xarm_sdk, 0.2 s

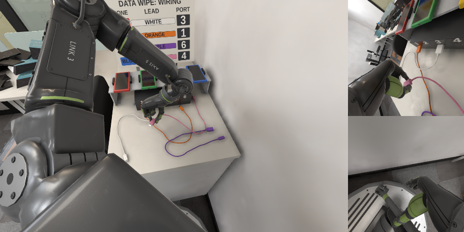R 43 -219 411, 13 57 -81, 9 -82 -57, 96, tips 15 -12 123, 21 106 124, 4 106 125, -13 107 122, -28 104 102. L 328 335 969, -28 -8 -96, 24 -97 1, 4, tips 15 -34 124, 17 -61 125, 6 -45 62, -10 -43 55, -22 -42 51. Base. Head 37 50. Camera 83 47 1433, 52 38 -77, 60 -80 0
right.set_servo_cartesian([43.0, -218.9, 411.1, -145.0, -8.9, 0.1])
right.set_gripper_position(850)
right.move_thumb(15.0, -12.1, 123.1)
right.move_index(21.1, 105.7, 124.2)
right.move_middle(4.0, 106.4, 125.3)
right.move_ring(-12.5, 106.7, 121.6)
right.move_little(-28.1, 104.4, 102.2)
left.set_servo_cartesian([328.4, 335.1, 968.6, 179.4, 16.7, 13.6])
left.set_gripper_position(36)
left.move_thumb(14.6, -34.0, 124.2)
left.move_index(17.0, -61.1, 125.3)
left.move_middle(6.4, -45.1, 62.2)
left.move_ring(-10.4, -43.3, 55.3)
left.move_little(-21.9, -41.7, 50.8)
base.move(0.0, 0.0, 0.0)
head.move(36.6, 50.0)

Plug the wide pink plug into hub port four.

right.set_servo_cartesian([43.0, -218.8, 411.2, -145.0, -8.9, 0.1])
right.move_thumb(14.9, -12.0, 123.1)
right.move_index(21.1, 105.6, 124.3)
right.move_ring(-12.6, 106.7, 121.6)
left.set_servo_cartesian([335.4, 333.1, 970.3, 179.4, 17.0, 28.5])
left.set_gripper_position(0)
left.move_thumb(17.2, -49.9, 118.7)
left.move_index(17.9, -45.1, 119.8)
left.move_middle(6.3, -44.6, 62.4)
left.move_ring(-10.6, -43.0, 55.3)
left.move_little(-21.4, -41.4, 51.2)
base.move(0.1, 0.0, 0.0)
